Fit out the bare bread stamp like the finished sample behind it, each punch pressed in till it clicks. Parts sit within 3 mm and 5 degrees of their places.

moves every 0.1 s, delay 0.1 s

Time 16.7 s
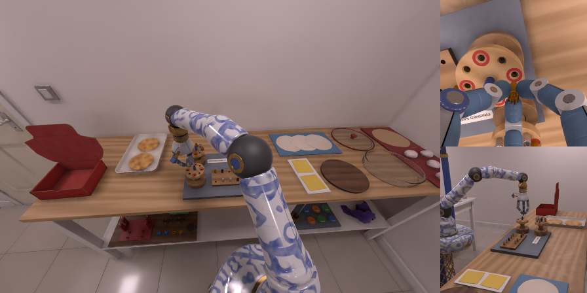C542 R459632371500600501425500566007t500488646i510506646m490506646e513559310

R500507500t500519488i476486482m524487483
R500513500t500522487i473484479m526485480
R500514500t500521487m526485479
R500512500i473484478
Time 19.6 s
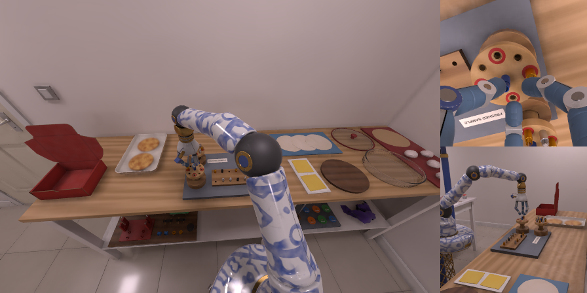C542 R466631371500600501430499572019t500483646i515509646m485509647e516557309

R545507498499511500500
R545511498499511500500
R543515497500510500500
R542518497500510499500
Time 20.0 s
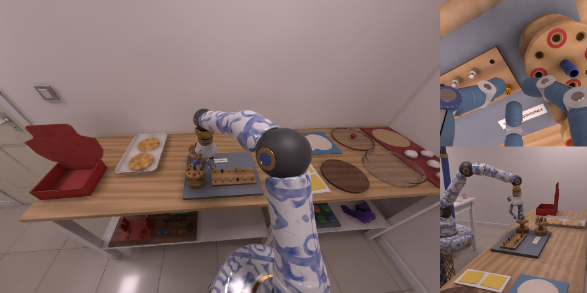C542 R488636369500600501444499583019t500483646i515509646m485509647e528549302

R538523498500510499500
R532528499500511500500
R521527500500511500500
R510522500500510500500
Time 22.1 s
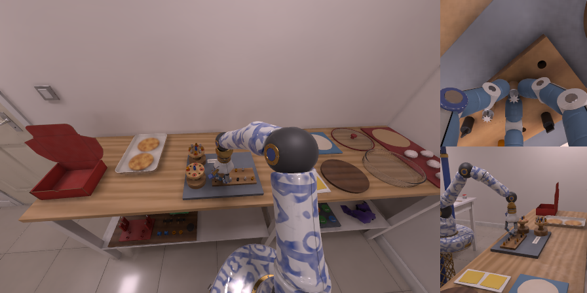C542 R502659369500600501463499593009t500487646i511507646m490506647e531551306

R495477500
R489472502i488493493
R479469504499501500500
R472468506
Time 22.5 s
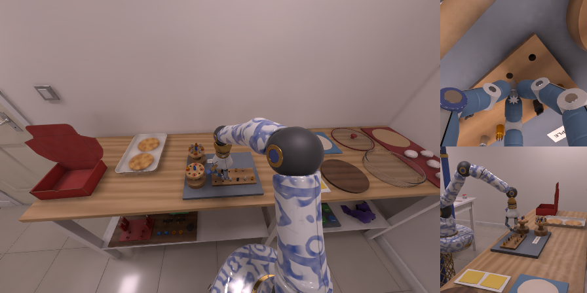C542 R500650369500600501463499593007t500488646i511506646m491505646e531549303

R466470507
R464473507
R462477507500501500500
R460480508
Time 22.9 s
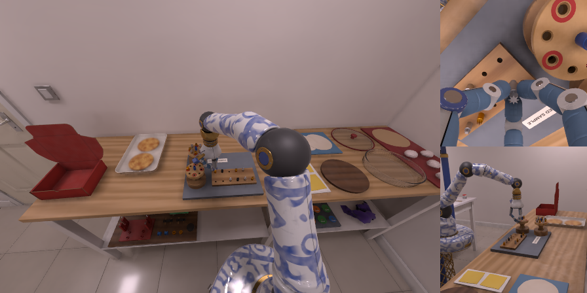C542 R486637372500600500464500593007t500488646i511506646m491505646e525551305

R457485509
R458491508
R466499506
R476504505501501501500
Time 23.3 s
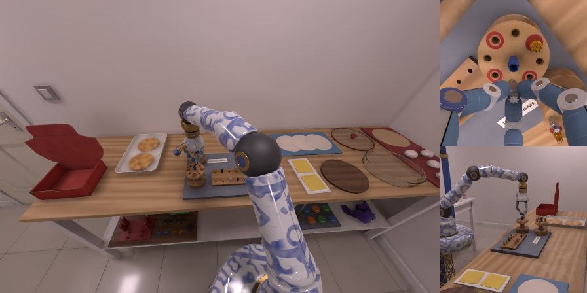C542 R468630376501600500465500594007t500488646i511506646m491505646e515558310

R488504503
hold
hold
hold
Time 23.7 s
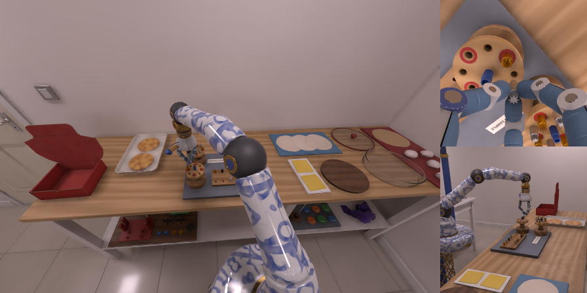C542 R461631377500600501466499594007t500488646i511506646m491505646e511562312

R500506501500501500500t500512494i485492491m515491491
R500513501t500519489i477487483m523487483
R500514501500501500500t500521487i474485480m526485479
R500511500
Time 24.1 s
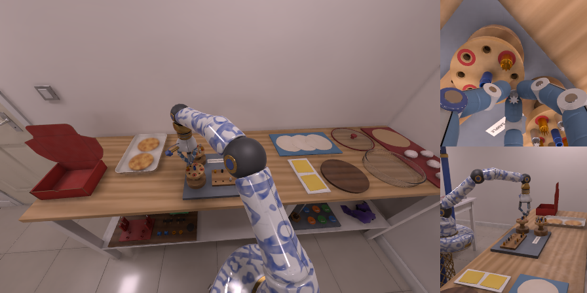C542 R461635377500600501467499594006t500489645i510506645m491505646e511563313

R500509500
R500510500t500520488
R500510501
R500510501
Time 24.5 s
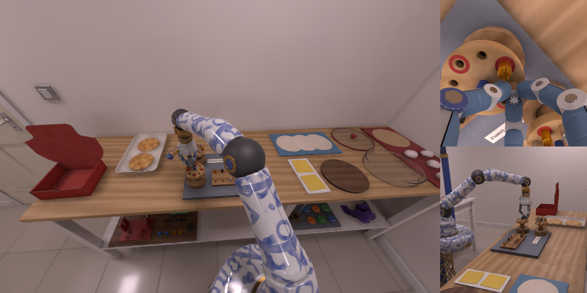C542 R461639378500600501467499594006t500489645i510506645m491505645e510564314

R500512501
R500514501t500515491i480488486m520488486
R500515500t500505498i493495496m507495496
Rt500499500i500499500m500499500
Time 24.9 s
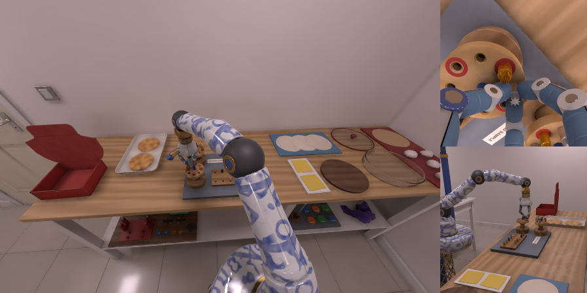C541 R461640379499600502467498594006t500490644i510507645m492506645e510564314

R502506499t500498501i501500500m499500500
R502497498t500496501m498500501
R501495499i501500500m498500501
R500495499t500497500m498500500
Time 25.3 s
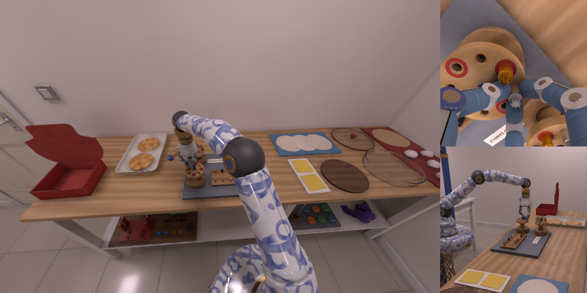C542 R461640378500600501467499595011t500487645i513508646m490507646e510564314

R500496500
R500497500t500499500
Ri501501500m498502500
Rt500499501i502501501m497502501
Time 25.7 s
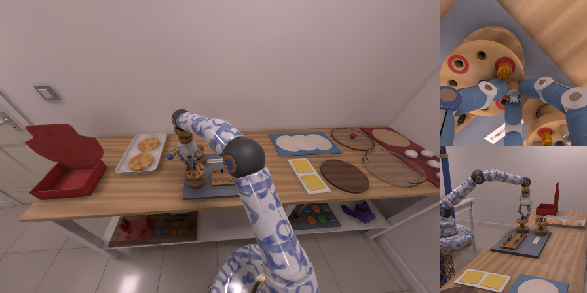C542 R461639378500600501467499594013t500484645i513508645m488507646e510563313

Rt500498501
Rt500498501i502501501
R500498500
R500488500m499500500
R501479500500499500500
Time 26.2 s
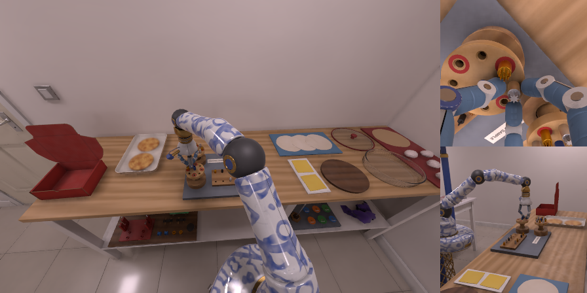C542 R461638378500600501467499594019t500482646i515509646m485509646e511563313

R503481500500492500500
R506490501500485499500
R509497502500482499500
R511500502500482500500
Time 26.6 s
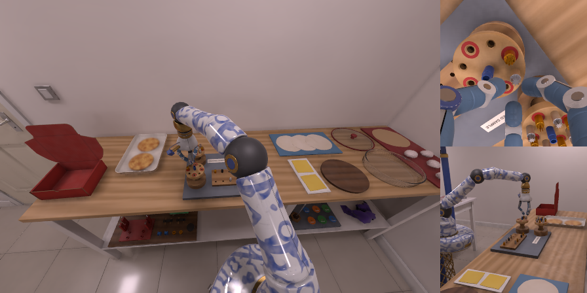C542 R463631378500600501457499590019t500482646i515509646m485509646e511562313

R513501502500481500500
R513501502500481500500
R512502502500481500500
R512503502500482499500
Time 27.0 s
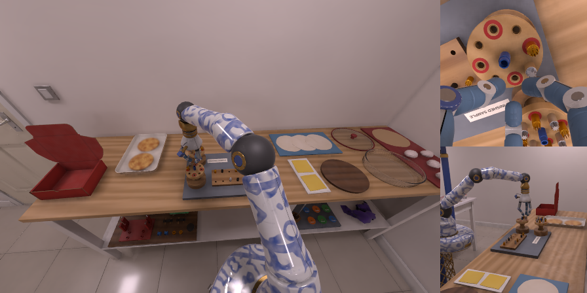C542 R468632379500600501433499574019t500482646i515509646m485509646e516561313

R512504502500482499500
R513505503500481500500
R512504502500481500500
R512504502500482500500
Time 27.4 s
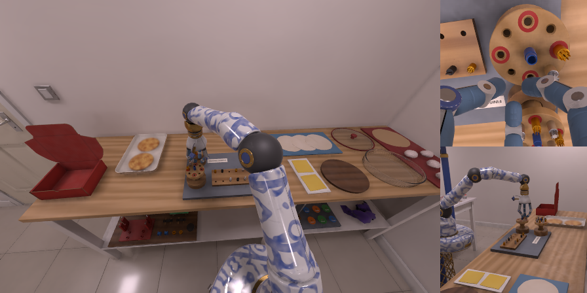C542 R473633380500600501415500553019t500482646i515509646m485509646e520560313

R511505502500482500500
R511505502500481500500e512501504
R512506502500481499500
R512506503500482499500
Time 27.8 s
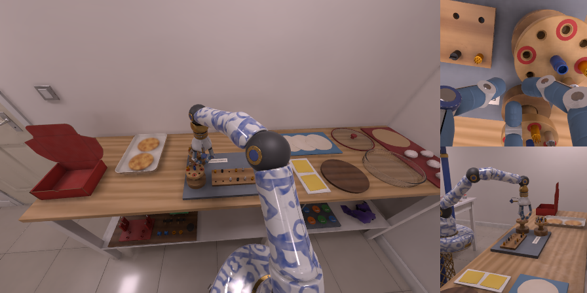C542 R478636380500600501404500527019t500482646i515509646m485509646e524559314

R511506502500482500500
R510506502500481500500
R511507502500481500500
R510508502500482500500
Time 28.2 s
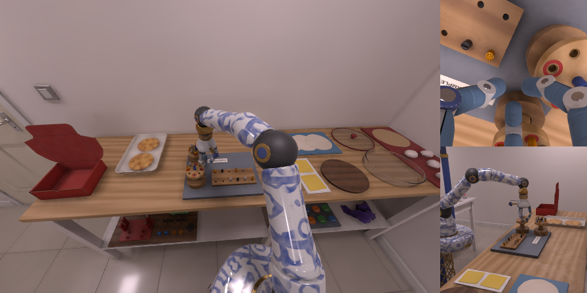C542 R483638381500600501400500499019t500482646i515509646m485509646e528560316

R510507502500482500500
R510507502501481499500
R509509501501481499500
R508509501500482500500
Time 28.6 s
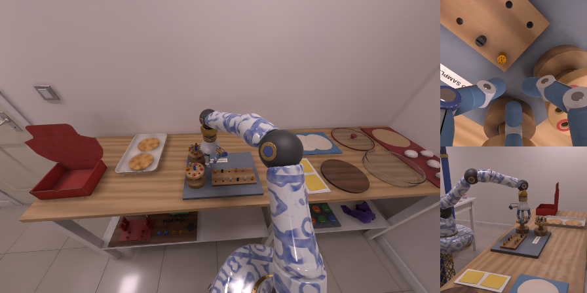C542 R487642382500600501404500471019t500482646i515509646m485509646e532560317

R508510501500482500500
R507510502500481500500
R506511502500481500500
R504511501500482500500
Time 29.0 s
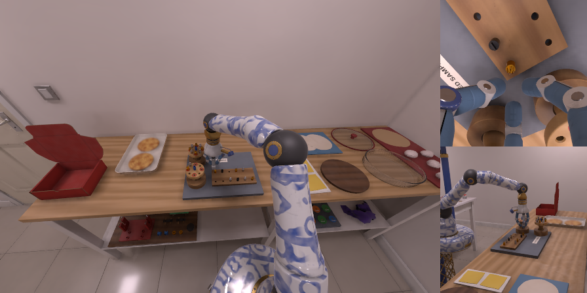C542 R490646383500600501416501445019t500482646i515509646m485509646e535562318

R503509500500482499500
R501507500500483500500
R500504500500489500500
hold
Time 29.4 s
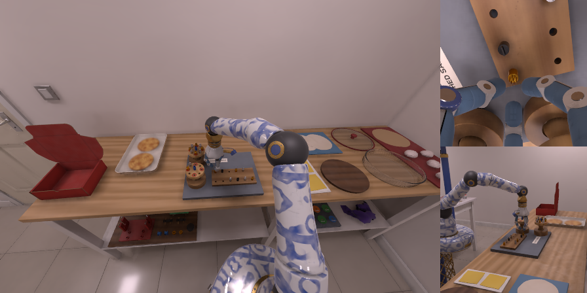C542 R491650383500600500434500425019t500482646i515509646m485509646e537564320

hold
R500507500
R500516501
R500518501
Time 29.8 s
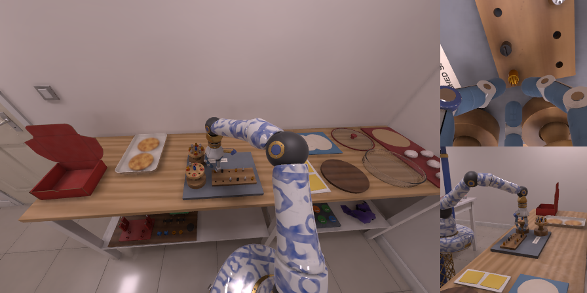C542 R491652383500600501437501423019t500482646i515509646m485509646e537564321

R500516500t500502500i498499500m502499500
R500511500t500504500i496498500m504498500
R500505500i496497500
Rt500504500i496497500m504498500
